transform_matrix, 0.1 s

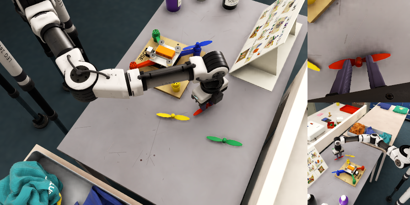R 845 35 21, 0 0 -100, 44 90 0, 27. Base. Camera 965 -440 896, -29 40 -87, 87 48 -7
matrix: -0.900 0.436 -0.002 0.845 0.436 0.900 0.000 0.035 0.002 -0.001 -1.000 0.021; gripper: 0.027
base: 0.000 0.000 0.000

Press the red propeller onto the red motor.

matrix: -0.900 0.437 -0.001 0.845 0.437 0.900 0.001 0.035 0.001 0.000 -1.000 0.021; gripper: 0.000
